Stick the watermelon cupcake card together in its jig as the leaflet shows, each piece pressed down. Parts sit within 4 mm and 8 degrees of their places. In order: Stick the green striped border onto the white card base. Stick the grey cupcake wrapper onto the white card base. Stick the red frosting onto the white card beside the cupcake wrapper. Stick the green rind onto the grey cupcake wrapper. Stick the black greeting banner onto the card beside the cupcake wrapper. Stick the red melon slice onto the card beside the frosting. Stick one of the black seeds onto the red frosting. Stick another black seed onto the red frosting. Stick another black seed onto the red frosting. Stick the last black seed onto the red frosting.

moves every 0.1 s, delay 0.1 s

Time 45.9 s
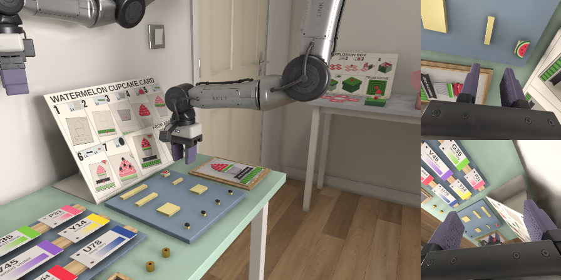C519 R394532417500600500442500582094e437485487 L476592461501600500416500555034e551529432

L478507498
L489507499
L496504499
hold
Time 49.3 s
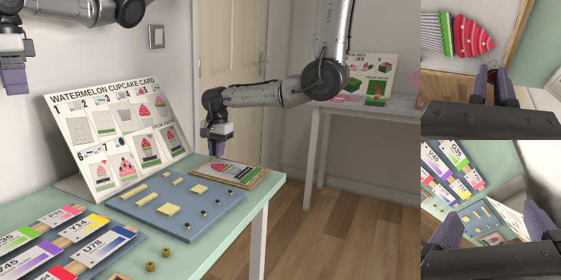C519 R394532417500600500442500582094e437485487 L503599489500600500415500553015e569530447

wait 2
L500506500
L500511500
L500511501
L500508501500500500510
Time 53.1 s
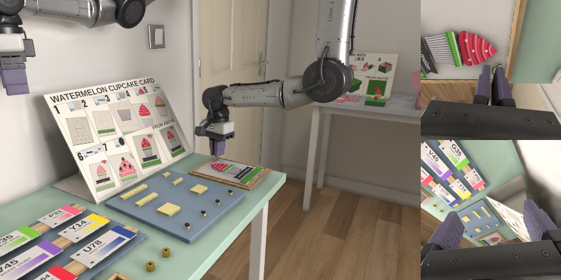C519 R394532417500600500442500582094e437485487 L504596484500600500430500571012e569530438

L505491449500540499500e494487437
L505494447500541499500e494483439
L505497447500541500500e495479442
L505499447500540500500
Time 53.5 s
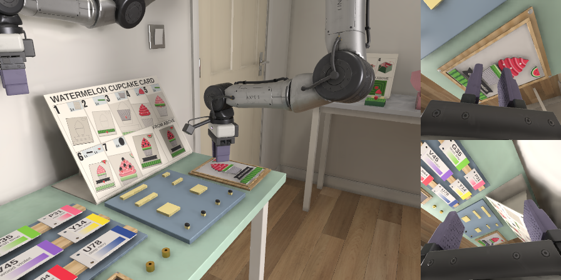C519 R394532417500600500442500582094e437485487 L506592462500600500482500598027e567525412

L505501449500539500500
L504504457500534500500
L503506466500527499500
L502507479500519499500
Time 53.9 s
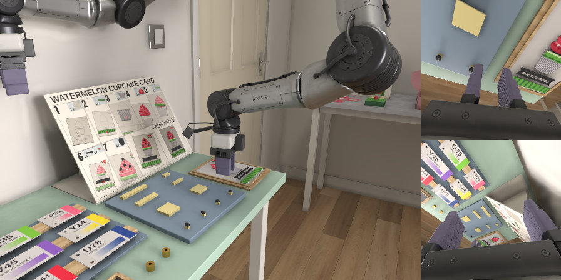C519 R394532417500600500442500582094e437485487 L508592440500600500538500592027e566515391

L501506488500511500500
L501504495500505500500
hold
hold
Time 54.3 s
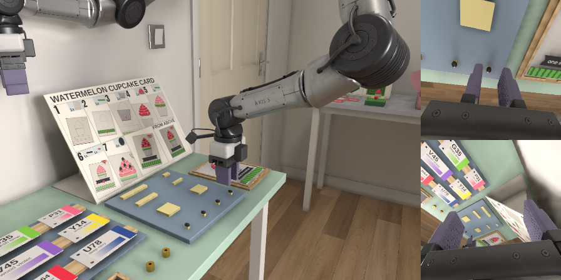C519 R394532417500600500442500582094e437485487 L509595434500600500556500583027e565512387

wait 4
L500500501
hold
hold
hold
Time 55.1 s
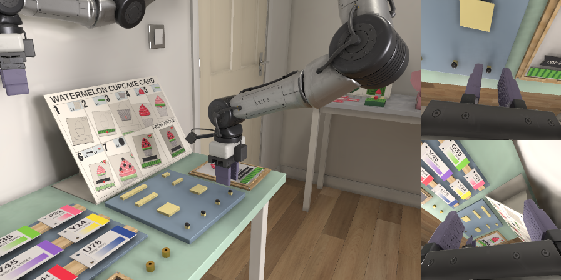C519 R394532417500600500442500582094e437485487 L509595434500600500556500583027e565512387

L500508500
L500514499
L500514499
L500511499500500500494
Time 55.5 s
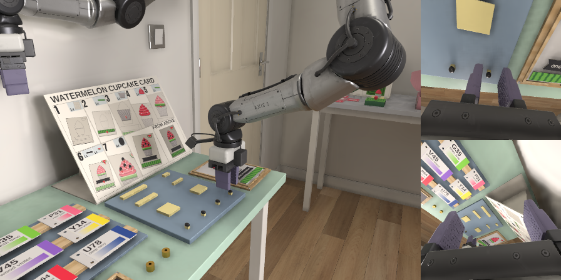C519 R394532417500600500442500582094e437485487 L509598434500600500555500583027e564513388

L500507500
L500504501500500500473
L500502500
hold
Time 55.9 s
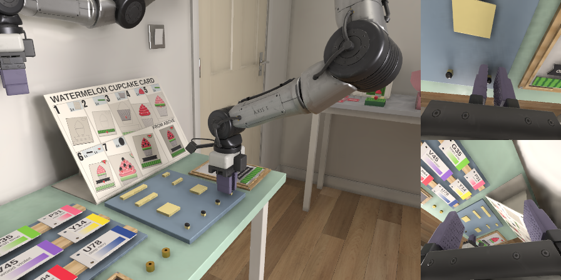C519 R394532417500600500442500582094e437485487 L509601434500600500555500583010e564514390

hold
hold
hold
L501495502
L501489505
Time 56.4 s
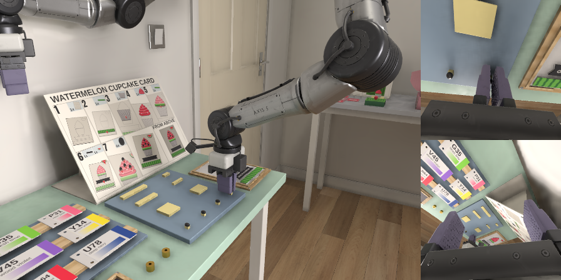C519 R394532417500600500442500582094e437485487 L509601434500600500555500583007e564514390

L498483514
L495481525500499500500e493503505
L494485540e488509515
L493490550500499500500
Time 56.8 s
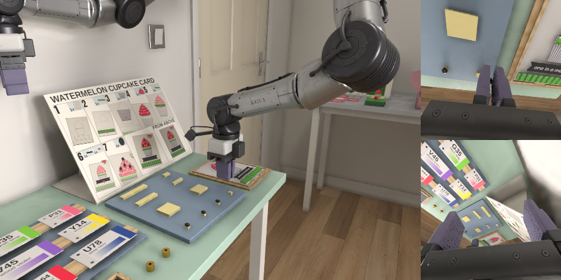C519 R394532417500600500442500582094e437485487 L508594442500600500555500584007e563514390

L493497556500499500500
L493504554500499500500
L494509545500499500500
L495512534500499500500
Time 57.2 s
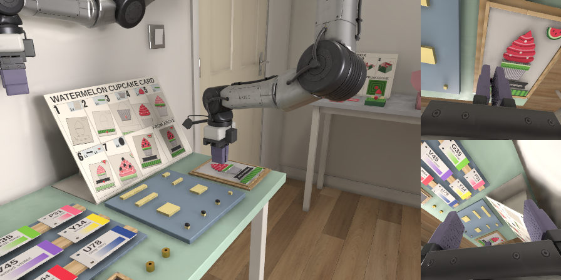C519 R394532417500600500442500582094e437485487 L504594465500600500554500584007e556521404

L497512521
L499509510
L500505502
hold
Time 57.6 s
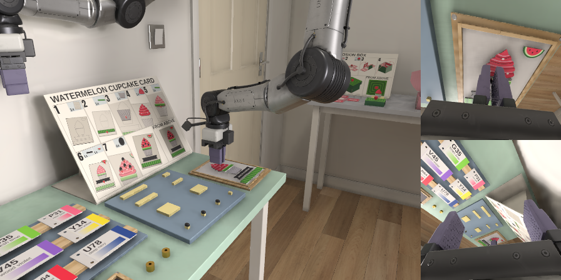C519 R394532417500600500442500582094e437485487 L503598473500600500553500585007e553525414

hold
L500500500
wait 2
L500506500
L500511500
L500511500
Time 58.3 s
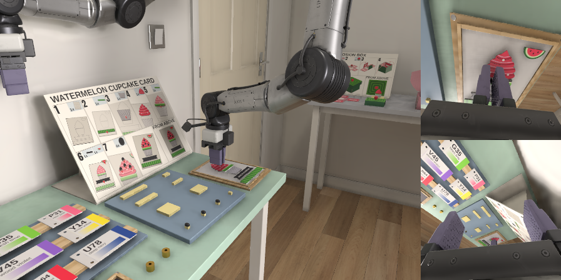C519 R394532417500600500442500582094e437485487 L503599473500600500553500585007e553525414

L500508500500499500510
L500505500500499500507
hold
hold
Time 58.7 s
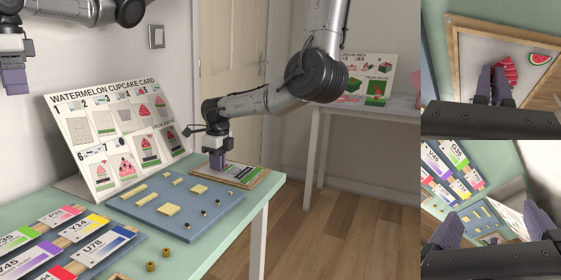C519 R394532417500600500442500582094e437485487 L503603473500600500552500585007e553526416

hold
hold
hold
hold
L500495500
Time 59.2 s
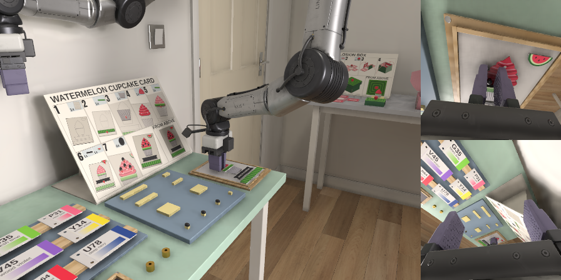C519 R394532417500600500442500582094e437485487 L503603473500600500552500585014e553526416

L500491500500500500486
Le498498495
L500498500
hold
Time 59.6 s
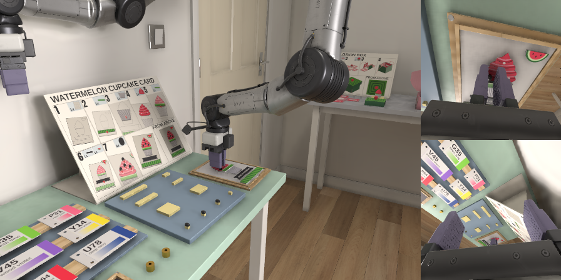C519 R394532417500600500442500582094e437485487 L503601473500600500552500585008e553525415

L500500500
hold
hold
L500503500
L500505500
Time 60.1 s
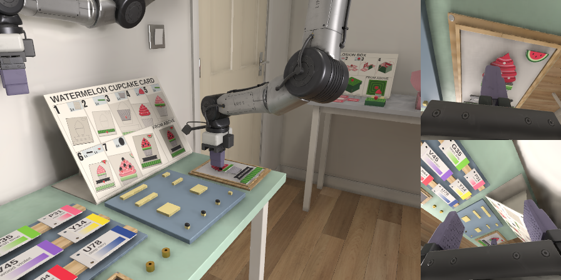C519 R394532417500600500442500582094e437485487 L503601473500600500552500585000e553525415

L500504501
L500502501
L500502500
hold
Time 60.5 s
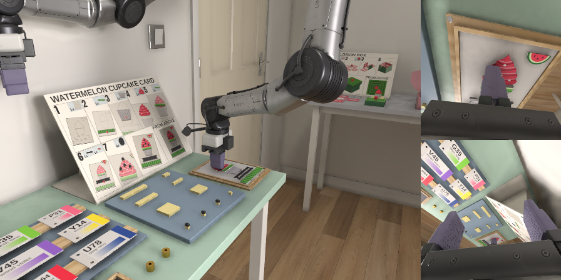C519 R394532417500600500442500582094e437485487 L503602473500600500552500585000e552525415

hold
L500501500
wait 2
L500496500
L500491499500500500527
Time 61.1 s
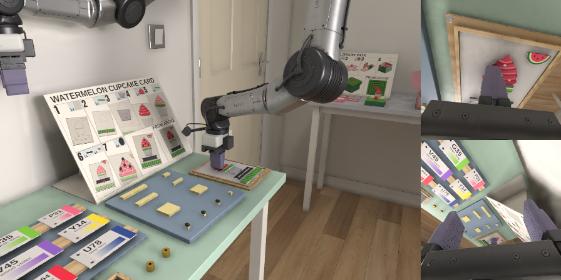C519 R394532417500600500442500582094e437485487 L503602473500600500552500585000e552525415

L500486492
L499483482500501500500
L498483466
L497486454500501500500
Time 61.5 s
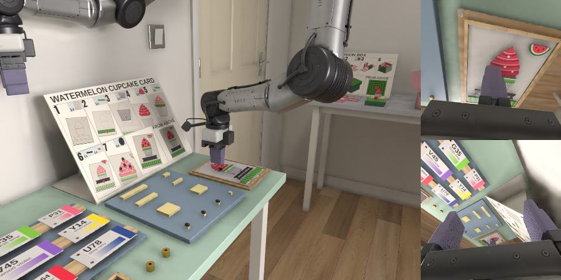C519 R394532417500600500442500582094e437485487 L503596469500600500553500585002e554524411

L497490445500501500500
L496493441500501500500
L496497440500501500500e508478463
L497500442500501500500e506478467
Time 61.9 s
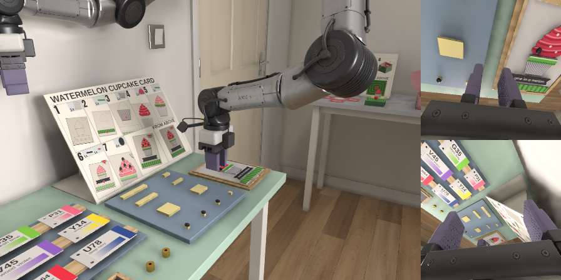C519 R394532417500600500442500582094e437485487 L502592447500600500554500584027e558517395

L497503450500501500500
L498506461500501500500
L498507476
L499507487
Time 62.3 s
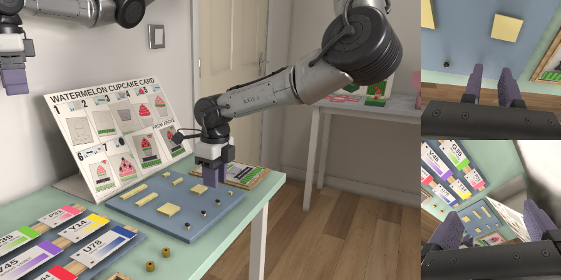C519 R394532417500600500442500582094e437485487 L501593425500600500555500583027e561509384

L500505495
hold
hold
hold
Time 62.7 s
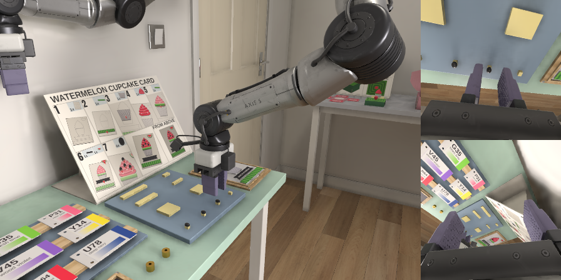C519 R394532417500600500442500582094e437485487 L501595421500600500555500583027e561508383

hold
L500507500
L499514500
L500514500
L500511500500500500494
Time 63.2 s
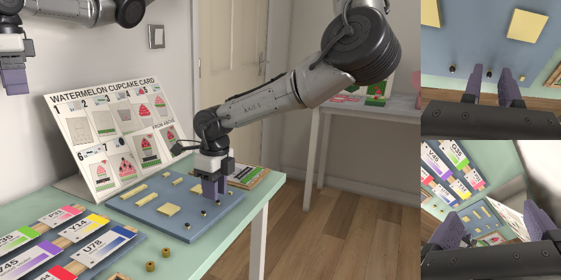C519 R394532417500600500442500582094e437485487 L500599421500600500556500583027e560509384

L500507499
L500504500500500500473
hold
hold
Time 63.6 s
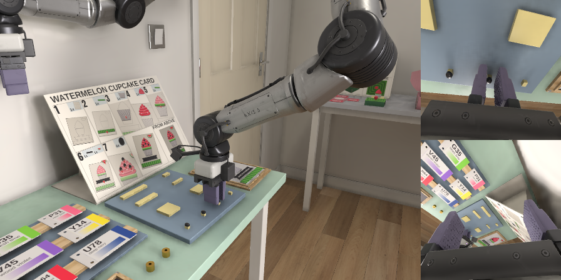C519 R394532417500600500442500582094e437485487 L501601421500600500555500583011e559511386

hold
hold
hold
L500494502
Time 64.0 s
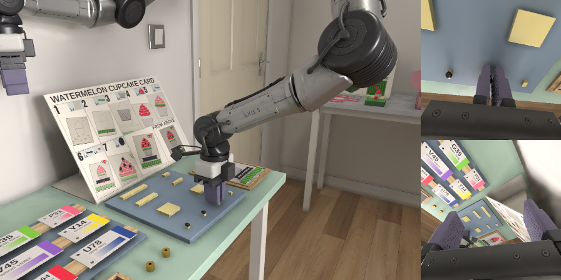C519 R394532417500600500442500582094e437485487 L501601421500600500555500583007e559511386

L501488506
L502484517
L504483531500499500500
L506486547
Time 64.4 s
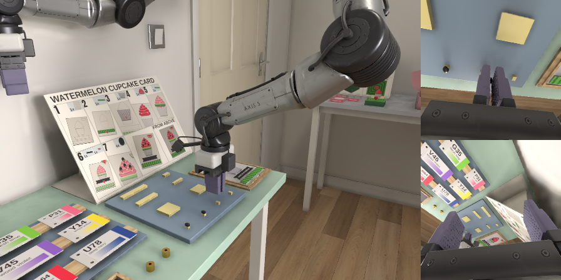C519 R394532417500600500442500582094e437485487 L501596427500600500555500583007e560510385

L508491557500499500500
L508495562
L508499562500499500500e491519534
L508503562
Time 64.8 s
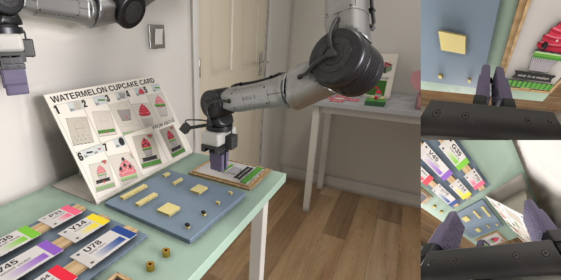C519 R394532417500600500442500582094e437485487 L504592451500600500554500584007e559517395

L508506559500499500500
L508509551
L506510539
L503510524
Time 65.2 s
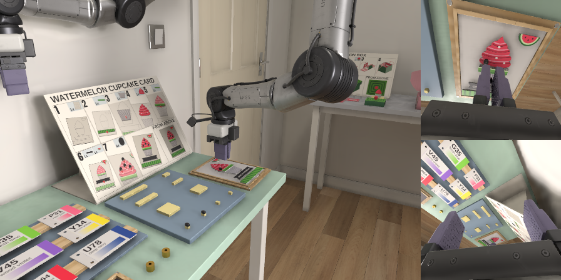C519 R394532417500600500442500582094e437485487 L507595475500600500553500585007e556524412

L501509512
L501506504
hold
L500500499500499500500
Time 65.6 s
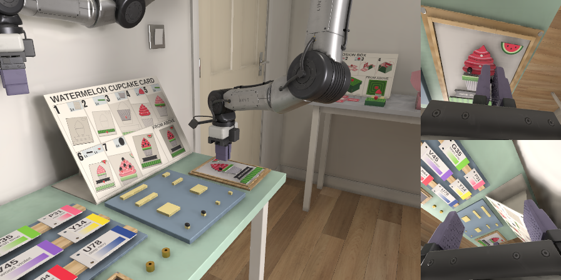C519 R394532417500600500442500582094e437485487 L508598480500600500553500585007e555526418

L500500499
L500500500500500500500
hold
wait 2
L500506500
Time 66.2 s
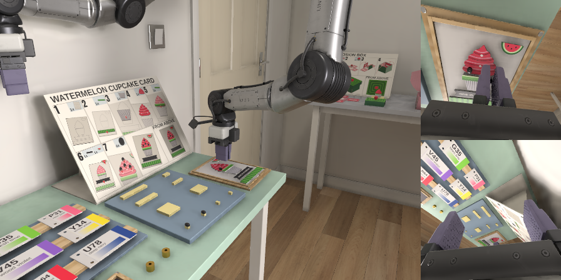C519 R394532417500600500442500582094e437485487 L508598480500600500553500585007e555526418

L500512500
L500511500
L500508500500500500510
L500505500500500500507
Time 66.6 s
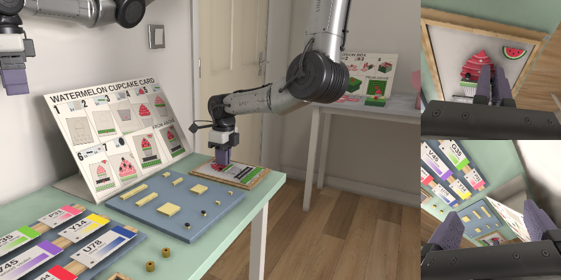C519 R394532417500600500442500582094e437485487 L508602480500600500553500585007e555527420

hold
L500500500
hold
hold
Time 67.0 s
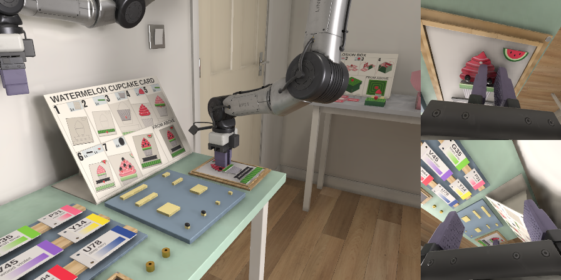C519 R394532417500600500442500582094e437485487 L508603480500600500553500585014e555527420

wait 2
L500495500
L500492500500500500486
L500494500
hold
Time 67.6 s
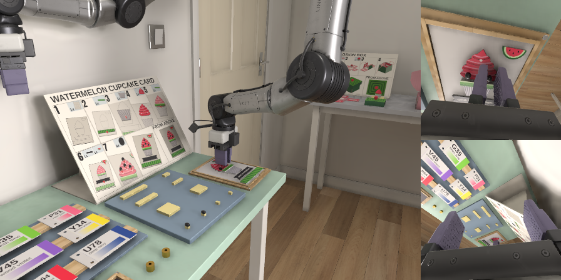C519 R394532417500600500442500582094e437485487 L508601480500600500553500585014e555527419

hold
hold
hold
hold
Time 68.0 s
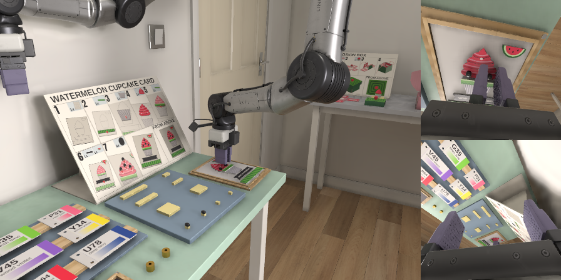C519 R394532417500600500442500582094e437485487 L508601480500600500553500585009e555527419

hold
hold
L500503500
L500505500
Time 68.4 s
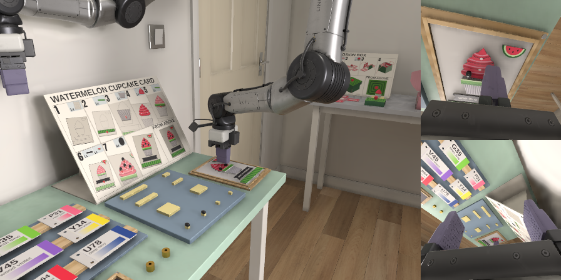C519 R394532417500600500442500582094e437485487 L508601480500600500553500585000e555527419

L500504500
hold
L500502500
hold
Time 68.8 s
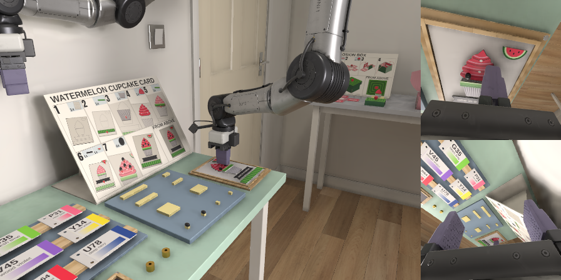C519 R394532417500600500442500582094e437485487 L508602480500600500553500585000e555527420

hold
L500501500
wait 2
L500497500e497499496
L500492498500500500527
L497486489
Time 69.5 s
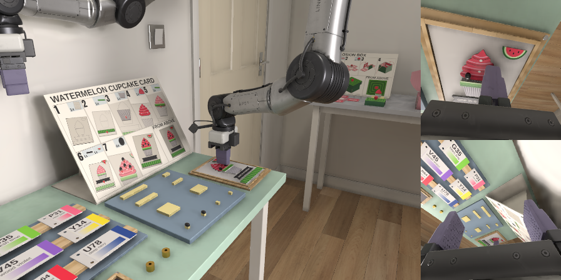C519 R395532417500600500442500582094e437485487 L508602480500600500553500585000e555527419

L495483479
L491484463500501500500
L487487449
L485490440
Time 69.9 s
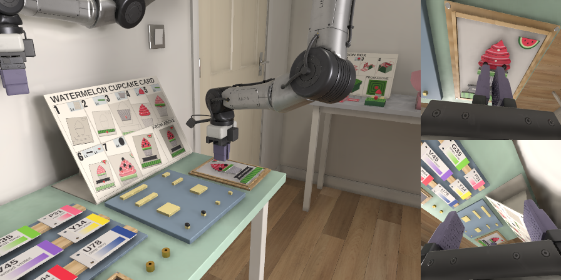C519 R394532417500600500442500582094e437485487 L506595471500600500553500585013e555524411

L484493438500501500500
L484496437
L484497436500501500500
L484499436e498478468
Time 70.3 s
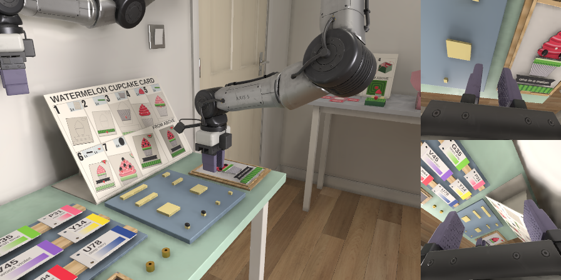C519 R394532417500600500442500582094e437485487 L499592444500600500554500584027e557516394

L485501437500501500500
L487504446
L490506458
L493507474
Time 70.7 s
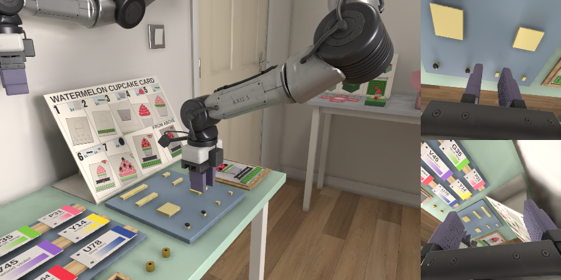C519 R394532417500600500442500582094e437486487 L493592418500600500555500583027e556508383

L496506485
L499504494
hold
hold
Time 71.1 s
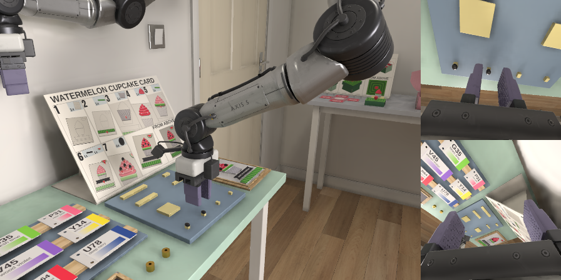C519 R394532417500600500442500582094e437485487 L491595410500600500555500583027e555506381

hold
hold
L500507500
L499514500
L499515500
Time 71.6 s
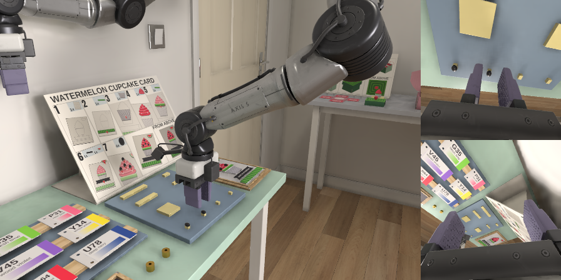C519 R394532417500600500442500582094e437485487 L491597409500600500555500583027e555507382

L500511500500501500494
L501507500
L501504500500500500473
hold
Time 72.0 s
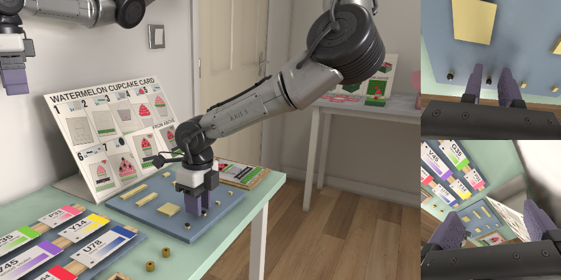C519 R394532417500600500442500582094e437485487 L491601409500600500556500583027e554509384

hold
L499500500
hold
hold
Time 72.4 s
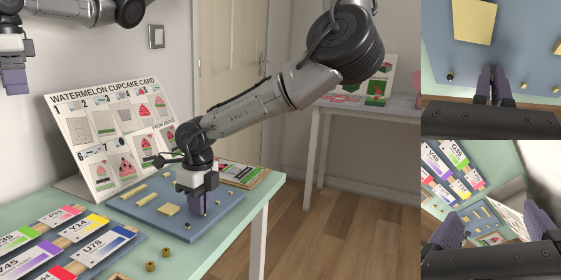C519 R394532417500600500442500582094e437485487 L491601409500600500556500583008e554509384

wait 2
L500495503
L501489507
L503485517
L505484529500499500500
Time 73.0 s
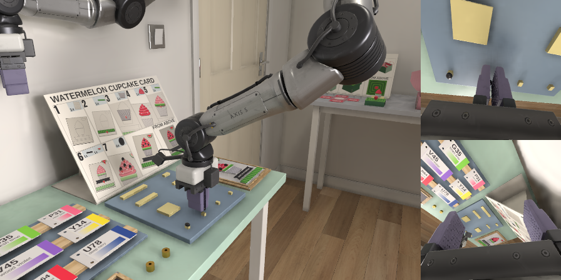C519 R394532417500600500442500582094e437485487 L491599411500600500556500583007e554508384

L508487545
L509490554
L510494559500499500500e496514521
L510497559
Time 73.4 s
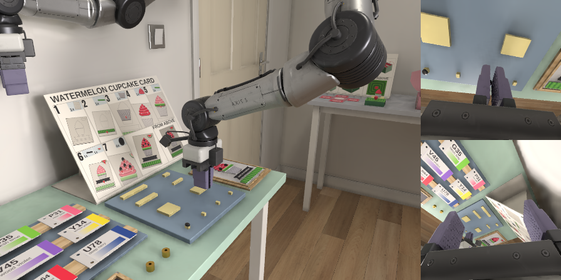C519 R394532417500600500442500582094e437485487 L494593428500600500555500583007e556512388

L510499559500499500500
L510502559
L510504559500499500500
L510507557
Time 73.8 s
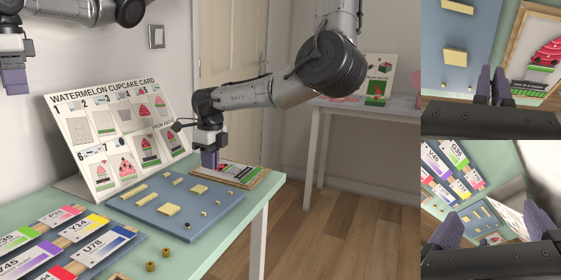C519 R394532417500600500442500582094e437485487 L498592454500600500554500584007e553519400

L508509548
L506510537
L504509523
L502508512
